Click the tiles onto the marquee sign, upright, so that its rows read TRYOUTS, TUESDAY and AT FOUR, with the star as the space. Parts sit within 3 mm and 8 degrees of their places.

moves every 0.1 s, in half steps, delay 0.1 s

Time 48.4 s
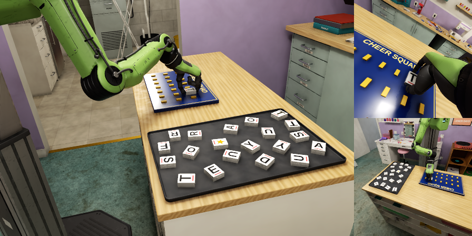C528 R505607505497599513598500520025t515519624i516575625m506545562r490543556e447564427

R498474500498500498500
R488474500496502503500t500498500m500499502r500499502
R475482497497506506500m500499506r500499505
R467492496497506508500t500499500m500500507r500499505
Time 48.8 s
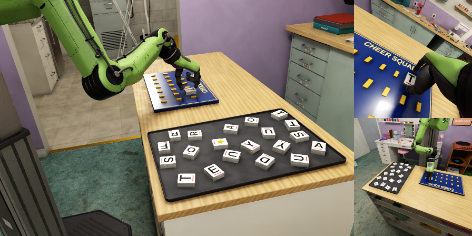C528 R503602505497599512598501519026t515518624i516575625m506544564r490542557e448563427

R467502496497504508500i500501500m500500506r500499506
R477518495495502509500m500500506r500499505
R487530496495502509500
R491534495495502507500m500500503
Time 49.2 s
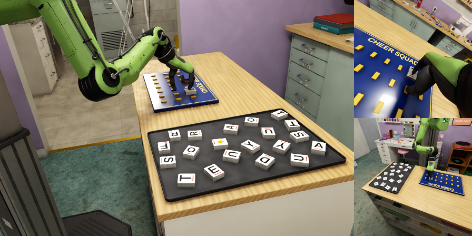C528 R498603504491599510599507516027t515518624i515576624m506544573r490540565e445565428

R489546491493502509500i500500501
R489546491
R491542493i499498502
R496522497497500504500
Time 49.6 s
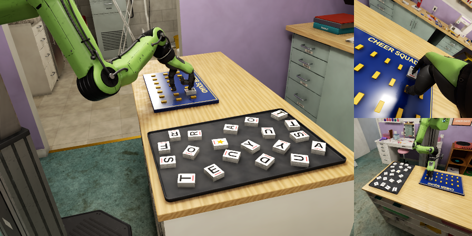C528 R497604503492599510599506516028t515518624i516577624m506544574r490540565e445564428

R500500502498500502500
R501478504498502500500i498498501
R499458506500502498500
R497464504i500500499
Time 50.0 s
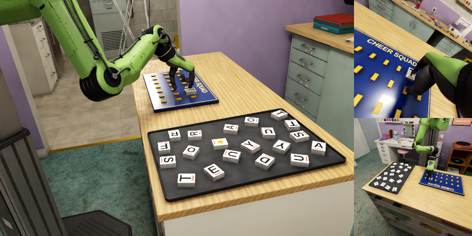C528 R498600503493599510599506515027t515518624i515575626m506544574r490540565e446564427

Rr500500501
hold
R500502502
hold
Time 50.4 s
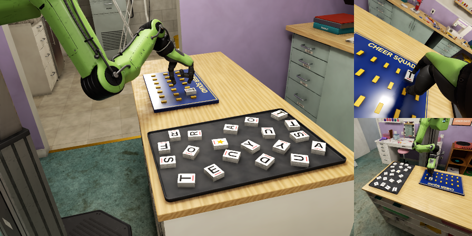C528 R498597504493599510599505515027t515518624i515575625m506544574r490540566e447564428

hold
hold
R498500502
hold
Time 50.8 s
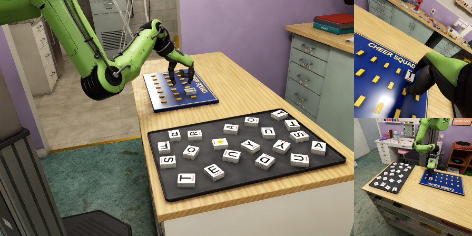C528 R498597504493599510599505515027t515518624i515575625m506544574r490540566e447564428

hold
hold
B500500496
B500500485
B500500467
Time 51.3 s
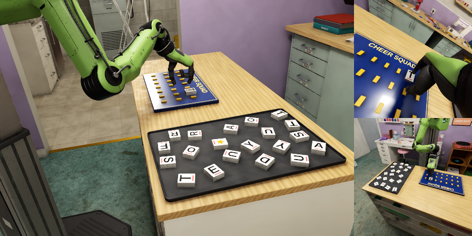C528 R498597503493599510599505515027t515518624i515575625m506544574r490540566e446564427

R500500498 B500500451
R499500496 B500500439
R499500496 B500500433
B500500432
